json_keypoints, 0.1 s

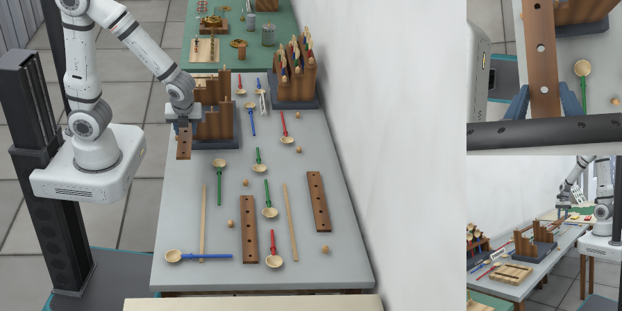R 350 69 1024, -6 33 -94, 98 18 0, 44. Base. Camera 722 -1274 1969, -12 79 -60, 99 16 0
{"arm": {"points": [358.2, 29.0, 1137.3, 319.0, 63.0, 1024.5, 381.7, 74.4, 1024.2]}, "base": [0.0, 0.0, 0.000]}

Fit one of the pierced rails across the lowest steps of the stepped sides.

{"arm": {"points": [354.7, 80.5, 1137.2, 320.5, 116.4, 1024.7, 373.5, 126.0, 1024.5]}, "base": [0.2, 0.0, 0.000]}
